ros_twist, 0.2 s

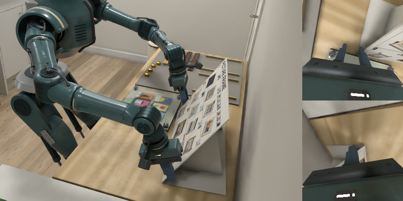R 592 -521 846, 38 8 -92, -92 -1 -38, 0. L 579 -63 844, 34 -3 -94, 2 -100 4, 36. Base. Camera 637 -1220 1504, -15 85 -51, 97 21 7

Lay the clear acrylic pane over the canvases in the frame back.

right_twist: {linear: {x: -0.003, y: 0.073, z: 0.000}, angular: {x: 0.02, y: 0.00, z: -0.09}}
right_gripper: {position: 0.000}
left_twist: {linear: {x: 0.044, y: 0.074, z: 0.001}, angular: {x: 0.02, y: 0.00, z: -0.10}}
left_gripper: {position: 0.038}
cmd_vel: {linear: {x: 0.000, y: 0.000}, angular: {z: 0.00}}
